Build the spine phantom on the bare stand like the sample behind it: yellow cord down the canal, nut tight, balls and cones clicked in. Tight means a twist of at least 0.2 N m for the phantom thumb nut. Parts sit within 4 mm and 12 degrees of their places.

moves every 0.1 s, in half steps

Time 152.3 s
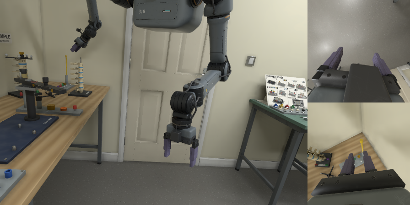C517 R337523627432570519526500596029e389414568 L534595392509599494421511560094e580517467

R413500543503514506500
R422502536501512506500
R443512525501508504500
R466522515502506502500
R485516506
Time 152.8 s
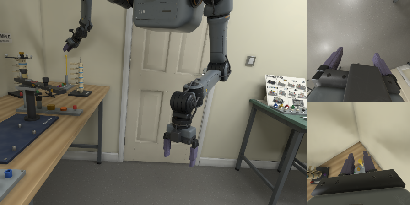C517 R320525635431567526535500594029e387423569 L534595392509599494421511560094e580517467

R496506501
hold
hold
hold
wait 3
R500516498
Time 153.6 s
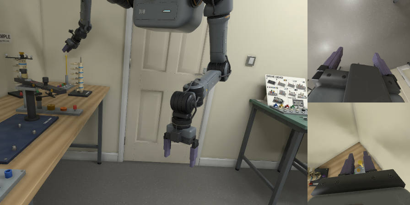C517 R319526636431567527536500593029e387424569 L534595392509599494421511560094e580517467

R502532498
R501534496
R502526498
R500522500
R500518500
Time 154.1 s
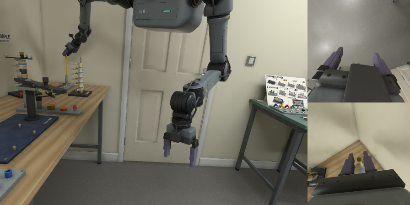C517 R319534635431567527536500593029e386431569 L534595392509599494421511560094e580517467

R500510500
hold
hold
R500500498498500500470
hold
R500502500
